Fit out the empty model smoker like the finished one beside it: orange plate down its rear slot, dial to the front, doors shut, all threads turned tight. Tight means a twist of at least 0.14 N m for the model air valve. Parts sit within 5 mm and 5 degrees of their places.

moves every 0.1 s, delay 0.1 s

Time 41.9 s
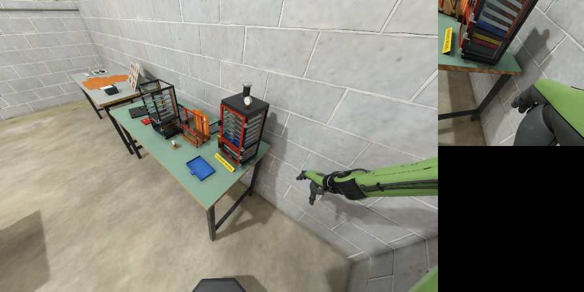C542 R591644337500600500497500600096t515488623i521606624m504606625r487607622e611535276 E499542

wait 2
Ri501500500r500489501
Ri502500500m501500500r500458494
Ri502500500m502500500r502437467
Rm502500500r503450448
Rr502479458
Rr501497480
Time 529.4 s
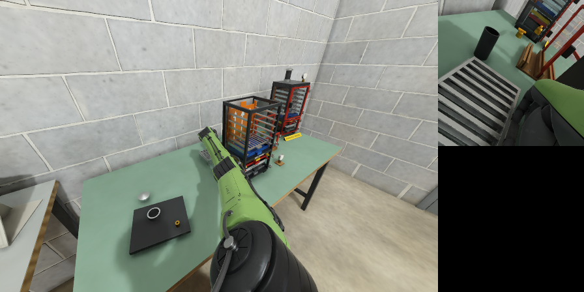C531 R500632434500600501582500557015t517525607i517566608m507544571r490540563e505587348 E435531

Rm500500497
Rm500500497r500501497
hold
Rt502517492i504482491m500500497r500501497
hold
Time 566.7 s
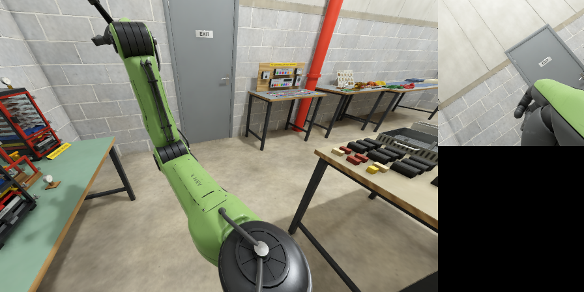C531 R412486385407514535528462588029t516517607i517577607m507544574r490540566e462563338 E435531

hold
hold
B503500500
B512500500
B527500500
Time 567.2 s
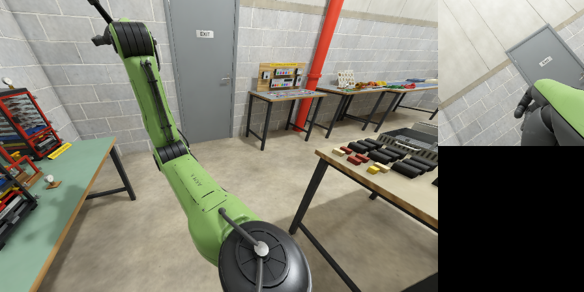C531 R411486385407514535528462588029t516517607i517577607m507544574r490540566e462563338 E435531

B542500500
B554500501
B560500501
B562500501
B560500501
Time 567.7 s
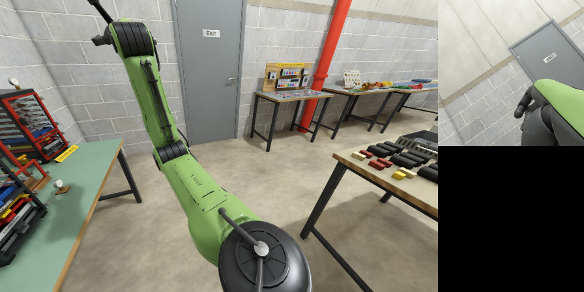C531 R411486385407514535528462588029t516517607i517577607m507544574r490540566e465563337 E435531

B555500501
B544500500
B530500500
B515500500
B504500503
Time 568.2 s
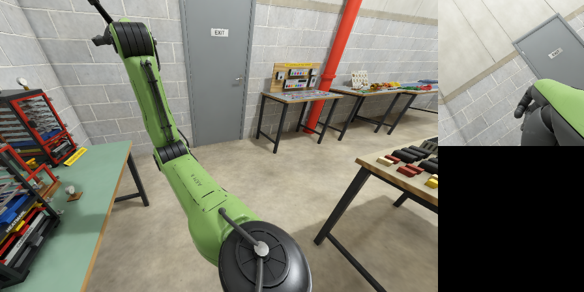C531 R411487385407514535528462588029t516517607i517577607m507544574r490540566e464563337 E435531

B499500509
B499500518
B500500527
R497501499 B500500536
R498500499 B500500544
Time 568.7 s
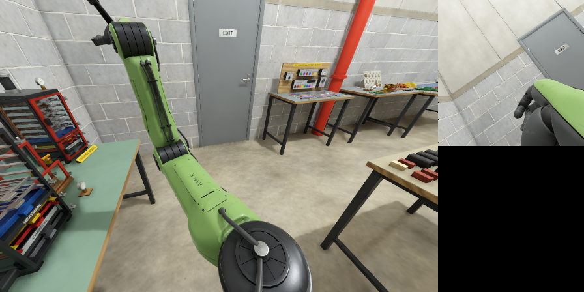C531 R411486385407514535528462588029t516517607i517577607m507544574r490540566e464563338 E435531

R499499499500500500500 B500500551
B500500557
R499500499 B500500563
B500500569
B500500574
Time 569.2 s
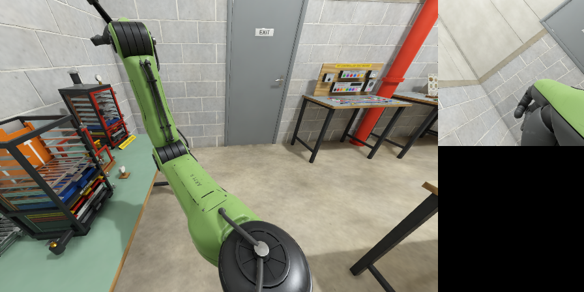C531 R411486385407514535528462588029t516517607i517577607m507544574r490540566e465563339 E435531

R499500499500500500500 B500500579
B500500582
B500500585
B500500587
B500500589
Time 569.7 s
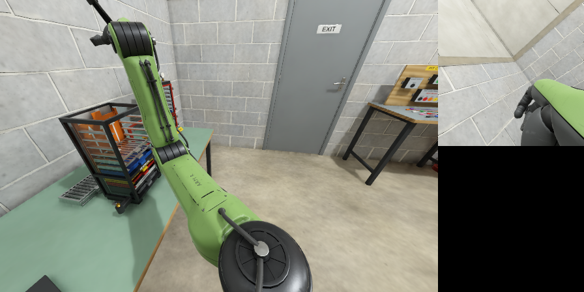C531 R411486385407514535527462588029t516517607i517577607m507544574r490540566e465563339 E435531

B500500589
B500500588
B500500587
B500500585
B500500582
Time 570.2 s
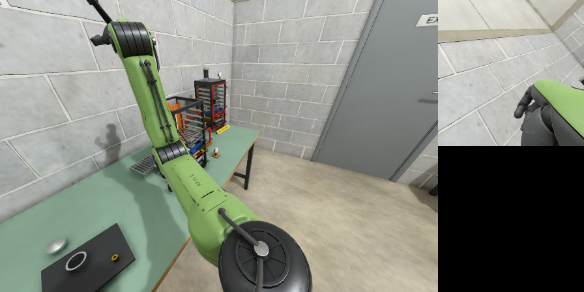C531 R411486385407514535527462588029t516517607i517577607m507544574r490540566e465563339 E435531

B500500577
B500500573
B500500568
B500500562
B500500555
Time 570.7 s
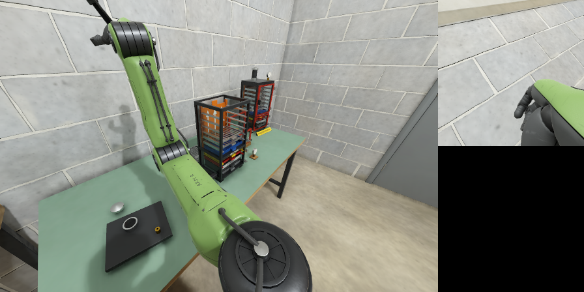C531 R411486385407514535527462588029t516517607i517577607m507544574r490540566e464563339 E435531

B500500548
R501499500 B500500541
B500500533
R501500500 B500500524
R501500500 B500500516
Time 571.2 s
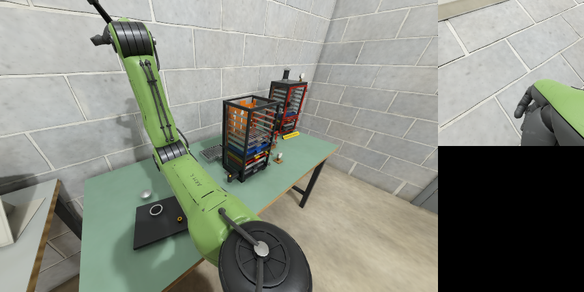C531 R411486385407514535528462588029t516517607i517577607m507544574r490540566e463563338 E435531

R502500501 B500500508
hold
R501500500500500500500
hold
hold
R499509508498501498500
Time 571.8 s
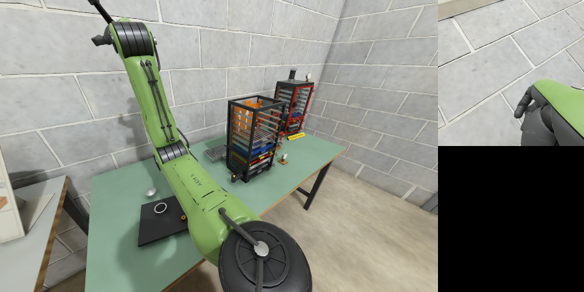C531 R412486385407514535528462588029t516517607i517577607m507544574r490540566e462563338 E435531

R498520517495502495500
R498534529492504492500
R498544536491505490500
R501550539490506490500
R504553539489506489500
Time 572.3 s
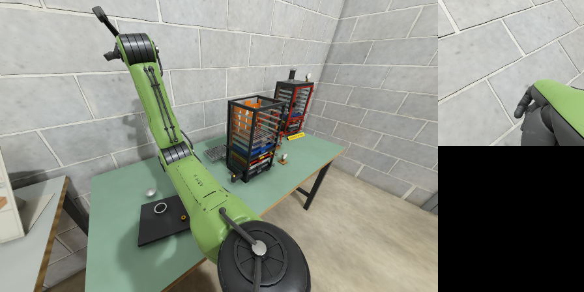C531 R411499395411526538529467590029t516517607i517577607m507544574r490540566e465566340 E435531

R508554537488507489500
R511554536489507489500
R514555534489507489500
R518555533489507489500
R521555531488508489500
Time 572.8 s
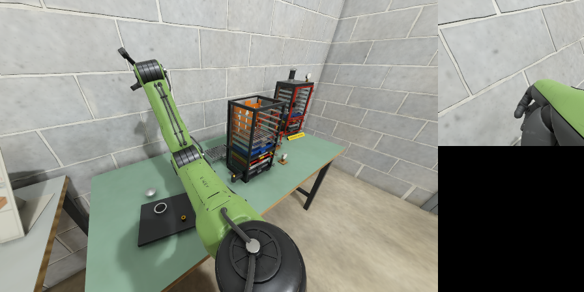C531 R415527414423550540534479592029t516517607i517577607m507544574r490540566e473572343 E435531

R524555529489508489500
R527555526489508490500
R529555524489508490500
R532553522489508490500
R535552520489508489500
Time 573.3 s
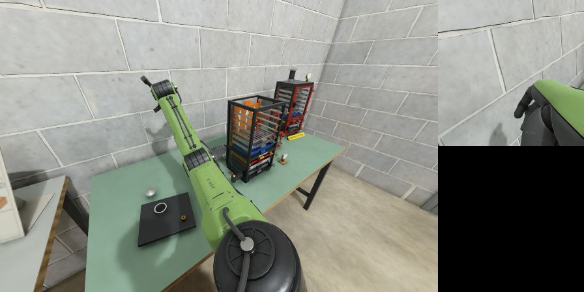C531 R428557429440570537544490589029t516517607i517577607m507544574r490540566e481576346 E435531

R539552518489508489500
R541550516489509490500
R543549514489509490500
R545547511490509490500
R548545509490510490500
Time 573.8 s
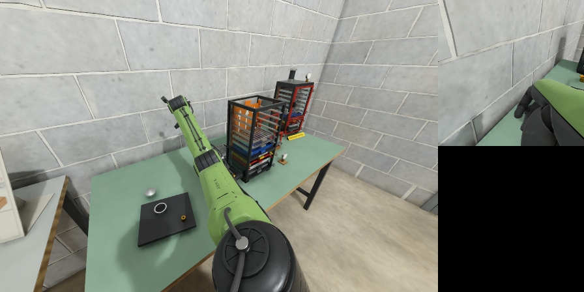C531 R448583438459586530556498583029t516517607i517577607m507544574r490540566e489579348 E435531

R550544506490510490500
R552542504490510490500
R553540501490510490500
R556537499490511491500
R557534497490511491500
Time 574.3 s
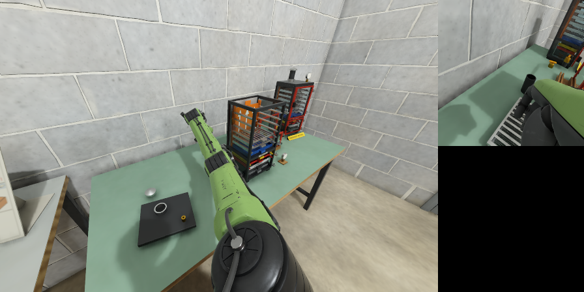C531 R474606441479596519569501572029t516517607i517577607m507544574r490540566e498581349 E435531

R556530495490510491500
R552526493491509491500
R541519493493508493500
R529512494496506495500
R515506496
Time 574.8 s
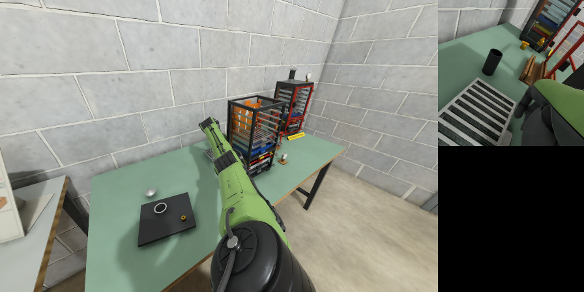C531 R501621439495600505580501559029t516517607i517577607m507544574r490540566e506581350 E435531

R506502498499501499500
R502500499
hold
R500500500500500500500
hold
hold
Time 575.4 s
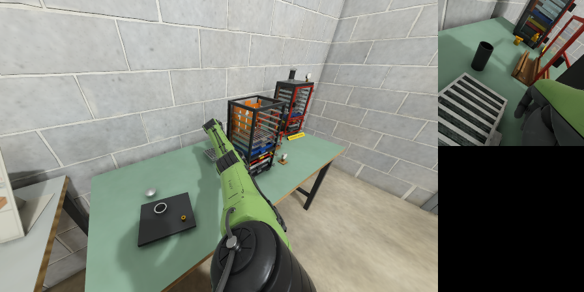C531 R506623438498600503582500557029t516517607i517577607m507544574r490540566e507581350 E435531

R499504501501500500500
R498508502501501501500
R498513502501501501500
R498515502
R499517501501500500500
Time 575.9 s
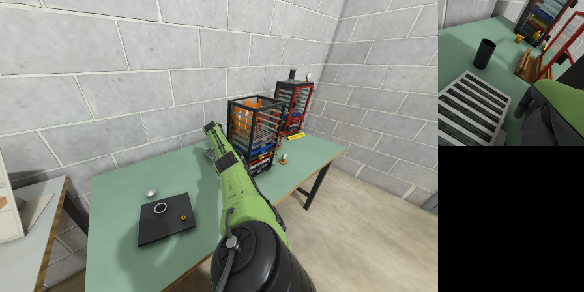C531 R505626439497600505583500556029t516517607i517577607m507544574r490540566e507582350 E435531

R499516501
R499515500501500500500
R499514500
R500509500
hold
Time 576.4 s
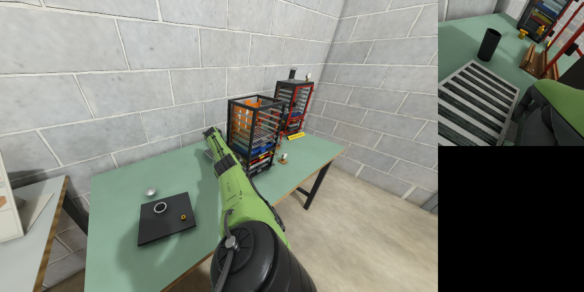C531 R505634439496600506582500557029t516517607i517577607m507544574r490540566e506584349 E435531

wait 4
R499499500
hold
hold
hold
Rt500505500i500495500
hold
R500499500500500500500t500505500i500495500
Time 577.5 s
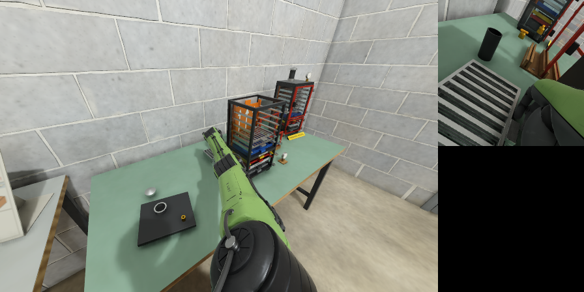C531 R505634439496600506582500557025t516519607i516574607m507544574r490540566e505584349 E435531

Ri501495500
Ri501495501
Rt501501500i501495501
Rt501503500i500501500
Rt501504500
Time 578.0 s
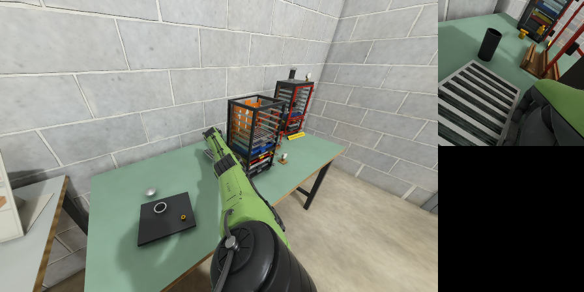C531 R505633439496600506582500557017t517523607i518567608m507544574r490540566e505584349 E435531

Rt500501500i500499500
Rt500505498i501491497m500500498r500500499
Rt501511496i502485494m500500497r500500497
Rt501516493i503483491m500500497
Ri503484492m500500497r500500497
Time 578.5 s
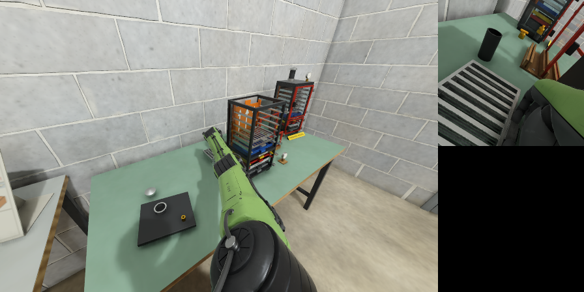C531 R505634439496600506582500557015t517525607i517566608m507544572r490540564e505584349 E435531

Rt501517493i503483492m500500497r500500497
Rt502517493m500500497
Rm500500497r500500497
hold
Rm500500497r500501497
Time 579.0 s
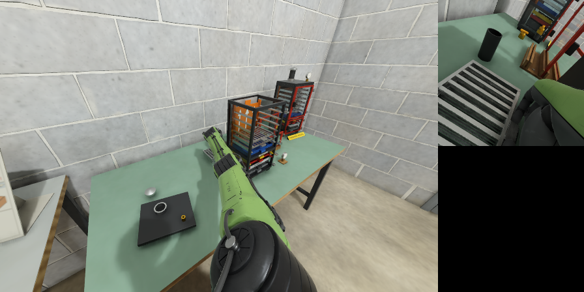C531 R505633439496600506582500557014t517526607i517566608m507544567r490540560e505584349 E435531

hold
Rm500500497r500501498
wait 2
Rm500501499r500501499
hold
R500501500
hold
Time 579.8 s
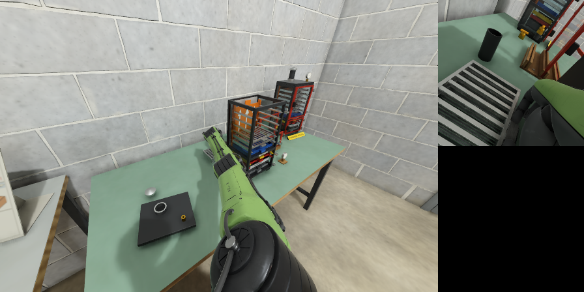C531 R505633439496600506582500557015t517526607i517566608m507545563r490542556e505584349 E435531

hold
hold
hold
hold
Rr500497502
hold
Rr500497502
Rr500498501
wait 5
R499492502501500501500
R497483504502500501500
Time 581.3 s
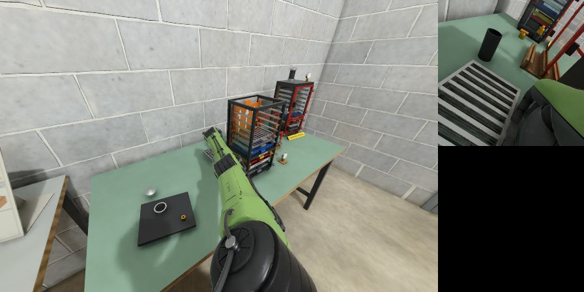C531 R505633439496600506582500557015t517526607i517566608m507545563r490538558e505584349 E435531

R497475505503500502500
R497473505503500502500
R495471507505500503500
R493471509507500504500
R492470512508500506500
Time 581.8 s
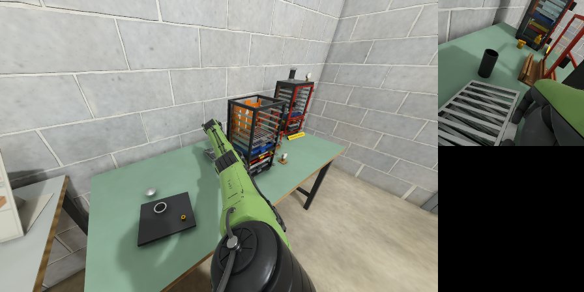C531 R502621442492599512582500557015t518526607i517566608m507545563r490538558e506581350 E435531

R492468513509500507500
R492465512509500506500
R493464509508500505500
R495467506507500504500
R497472504505501504500
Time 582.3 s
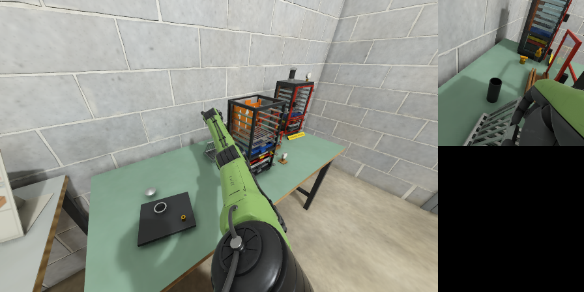C531 R498604448482595526582500557015t518525608i517566608m507545563r490538558e507576351 E435531

R499483502
R500493501501500501500
hold
hold
E502499
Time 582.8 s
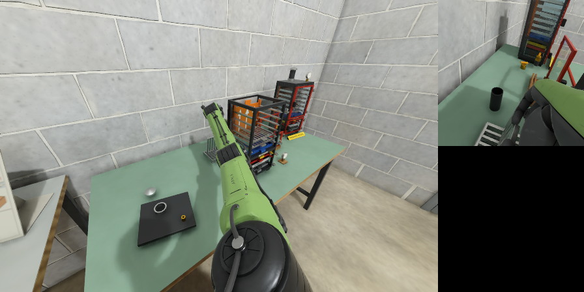C531 R498598449479593530582500557015t518526608i517566608m507545563r490538558e508574352 E435531

E519490
E548475
E582458
E607446
E614442
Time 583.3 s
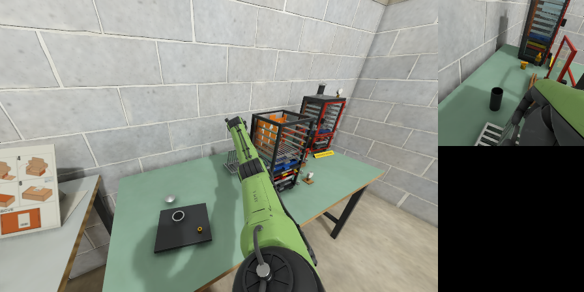C525 R542601444486593533592500539015t518526608i517566608m507545563r490538558e532577347 E446525

E599450
E566466
hold
hold
hold
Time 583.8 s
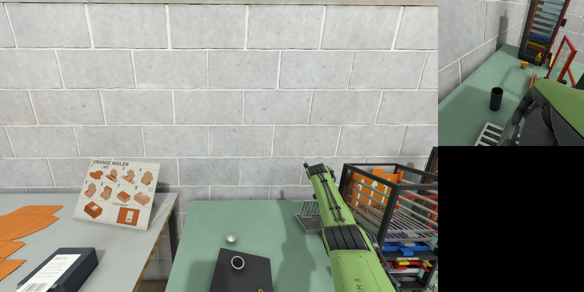C513 R624606409500593536600500500015t518526608i517566608m507545563r490538558e577582323 E470513

hold
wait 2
R489497504500498501500
R478494510499495503500
R464490515499491505500e485493510
R457485518500489507500
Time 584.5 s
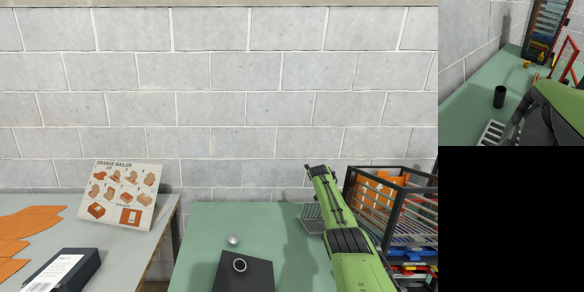C513 R621606410497593536600502502015t518526608i517566608m507545563r490538558e575582323 E470513

R453483518500488507500
R453478518500488506500
R452476516501487506500
R453473514501487505500
R455471512501487505500
